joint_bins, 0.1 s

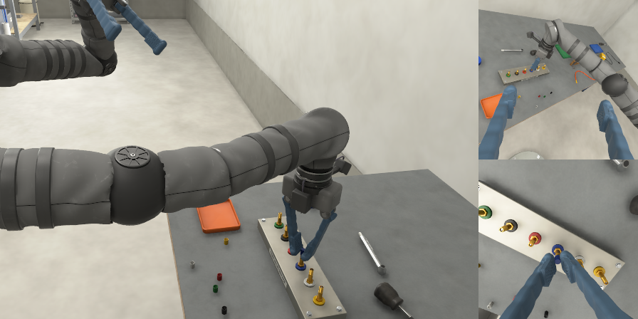R joints 83 -2 -80 33 -138 109 133, 696 -36 923, 0 0 -100, 72 -70 0, 8. L joints 61 54 -3 141 -117 111 18, 385 179 1274, 56 -64 -53, -53 -77 37, 124. Camera 468 -668 1469, 13 87 -47, 99 -12 5

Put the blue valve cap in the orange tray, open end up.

130 127 123 125 135 125 82 12 128 128 128 128 128 128 128 255
